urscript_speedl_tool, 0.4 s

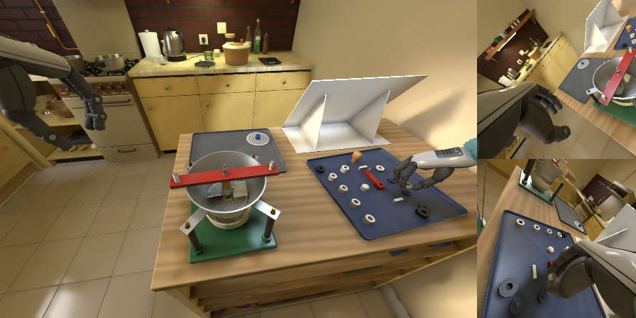R 495 386 313, 1 100 0, -87 1 49, 16, tips 15 30 124, 24 58 126, 6 63 125. L -235 137 211, 1 100 0, -17 0 -99, 35, tips 15 -22 124, 24 -72 125, 6 -72 125. Base. Camera 1300, 0 67 74, 100 0 0

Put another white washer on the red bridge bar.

speedl(in_tool([0.121, 0.160, -0.124, 0.00, 0.00, -0.26]), a=5) # right
rq_move(255) # right
set_thumb([0.000, 0.003, -0.001]) # right
set_index([-0.002, -0.003, -0.001]) # right
set_middle([0.000, -0.002, 0.000]) # right
speedl(in_tool([0.000, 0.000, 0.000, 0.00, 0.00, 0.00]), a=5) # left
rq_move(161) # left
set_thumb([0.000, 0.000, 0.000]) # left
set_index([0.000, 0.000, 0.000]) # left
set_middle([0.000, 0.000, 0.000]) # left
set_base([0.000, 0.000, 0.000])
